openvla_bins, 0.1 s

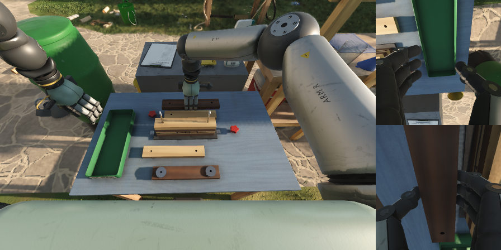R 14 -115 728, 0 56 83, 2 83 -56, 50, tips 0 -34 144, 23 33 147, 0 33 147, -23 33 146. L -375 -37 508, 0 55 83, -99 -13 8, 54, tips 0 37 145, 23 -35 147, 0 -35 147, -23 -35 147. Base. Head 0 56. Camera 655, 0 -56 -83

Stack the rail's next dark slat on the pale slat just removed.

128 136 139 128 128 128 71 128 128 128 128 128 128 128 128 128 128 128 128 128 128 128 128 128 128 109 128 128 128 128 128 128 128 128 128 128 128 128 128 128 128 128 128
